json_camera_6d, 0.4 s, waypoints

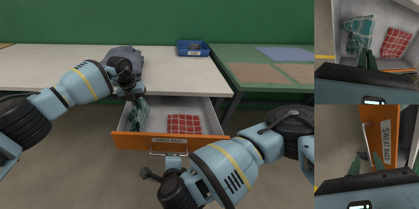R 50 221 492, 3 4 100, 3 -100 4, 36. L -83 9 600, 25 70 67, 97 -14 -21, 5. Base. Head 0 42. Camera 1234, 0 -74 -67
{"right": {"position": [0.050, 0.221, 0.492], "rotation": [-0.999, -0.027, 0.028, 0.028, -0.999, 0.039], "gripper": 0.036}, "left": {"position": [-0.083, 0.009, 0.600], "rotation": [0.054, -0.703, 0.709, 0.967, -0.141, -0.214], "gripper": 0.005}, "base": [0.000, 0.000, 0.000], "head": [0.000, 0.733]}

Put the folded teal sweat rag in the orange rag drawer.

{"right": {"position": [0.050, 0.221, 0.492], "rotation": [-0.999, -0.027, 0.027, 0.028, -0.999, 0.039], "gripper": 0.036}, "left": {"position": [-0.001, 0.057, 0.637], "rotation": [0.054, -0.754, 0.655, 0.992, -0.035, -0.122], "gripper": 0.005}, "base": [0.000, 0.000, 0.000], "head": [-0.003, 0.732]}
